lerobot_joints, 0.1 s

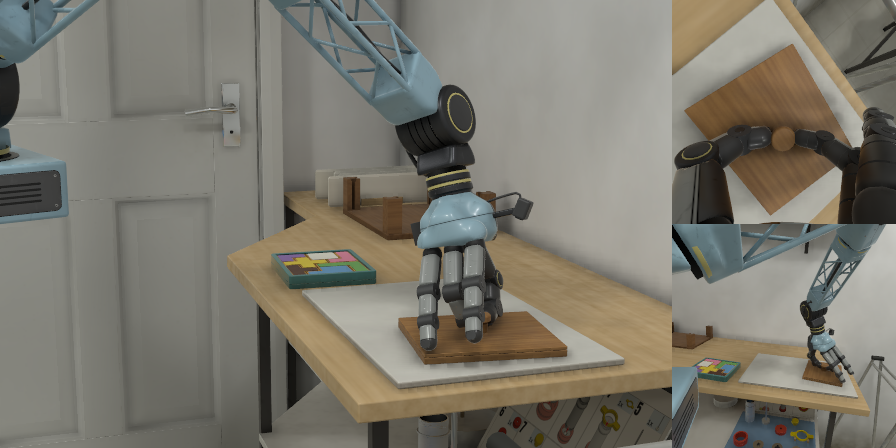R joints 76 58 48 101 98 -50 -13, 572 -542 35, 3 -32 -95, -87 -47 13, 25, tips 0 -27 158, 30 108 170, 0 22 160, -30 108 169. Torso joints 503. Camera -337 -1555 438, 55 81 -19, 83 -56 -1
{"j1.pos": 75.6, "j2.pos": 58.0, "j3.pos": 48.0, "j4.pos": 101.0, "j5.pos": 98.2, "j6.pos": -49.6, "j7.pos": -13.2, "grip.pos": 17, "thumb_x.pos": 0.0, "thumb_y.pos": -27.0, "thumb_z.pos": 157.8, "index_x.pos": 30.3, "index_y.pos": 108.4, "index_z.pos": 169.9, "middle_x.pos": 0.0, "middle_y.pos": 21.5, "middle_z.pos": 160.0, "ring_x.pos": -30.3, "ring_y.pos": 108.4, "ring_z.pos": 169.2, "t1.pos": 503.1}

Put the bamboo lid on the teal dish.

{"j1.pos": 75.8, "j2.pos": 55.4, "j3.pos": 49.6, "j4.pos": 103.4, "j5.pos": 99.7, "j6.pos": -50.1, "j7.pos": -13.7, "grip.pos": 7, "thumb_x.pos": 0.0, "thumb_y.pos": -23.4, "thumb_z.pos": 156.4, "index_x.pos": 30.3, "index_y.pos": 106.1, "index_z.pos": 171.4, "middle_x.pos": 0.0, "middle_y.pos": 15.2, "middle_z.pos": 157.5, "ring_x.pos": -30.3, "ring_y.pos": 100.6, "ring_z.pos": 174.1, "t1.pos": 503.2}
